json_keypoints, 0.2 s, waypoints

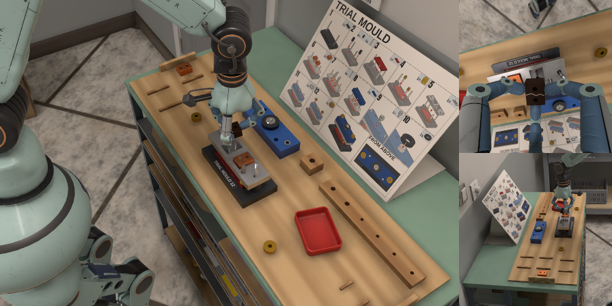R 312 -317 134, 1 1 -100, 91 41 1, 32, tips 0 -26 133, 21 12 132, -19 11 131. Base. Camera -225 -749 848, 51 42 -75, 62 -79 -2
{"arm": {"points": [311.4, -318.5, 253.8, 288.7, -328.1, 133.5, 336.2, -306.6, 134.1], "thumb": [0.0, -25.8, 132.6], "index": [21.1, 11.6, 132.4], "middle": [-19.2, 11.1, 130.8]}, "base": [0.0, 0.0, 0.000]}

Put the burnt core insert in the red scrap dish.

{"arm": {"points": [305.1, -356.7, 272.4, 290.4, -355.4, 151.9, 327.1, -349.8, 153.2], "thumb": [0.0, -14.3, 125.6], "index": [8.4, -1.8, 121.4], "middle": [-13.8, 9.0, 128.3]}, "base": [0.0, 0.2, 0.000]}
